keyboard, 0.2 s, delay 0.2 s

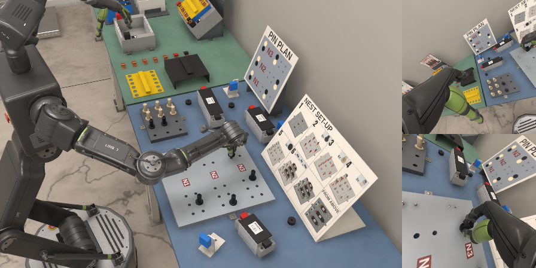R 112 1132 1105, 0 100 0, 27 0 96, 9, tips 14 35 124, 24 58 126, 6 59 125, -10 43 57, -22 41 52. L -307 739 1317, 0 100 0, -85 0 -53, 96, tips 15 12 123, 21 -106 124, 4 -106 125, -13 -107 122, -28 -104 102. Base. Camera 1174, 0 69 73, 100 0 0

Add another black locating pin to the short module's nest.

R> f6 x9
